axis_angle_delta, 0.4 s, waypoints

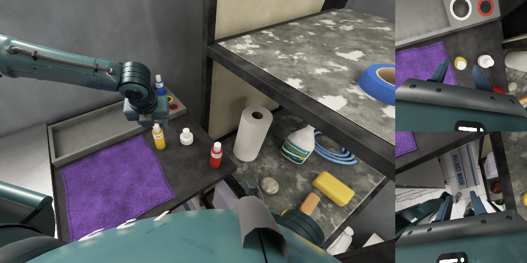R 250 -31 919, 21 38 -90, 70 -70 -13, 42. L 452 252 1020, 31 11 -94, 33 -95 0, 56. Base. Head 15 48. Camera 105 20 1423, 65 17 -74, 26 -97 0

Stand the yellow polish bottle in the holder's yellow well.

right position: 0.0 0.0 0.0
left position: 0.8 0.2 -6.4; rotation: -0.45 -0.89 0.06 0.1; gripper: 4.8
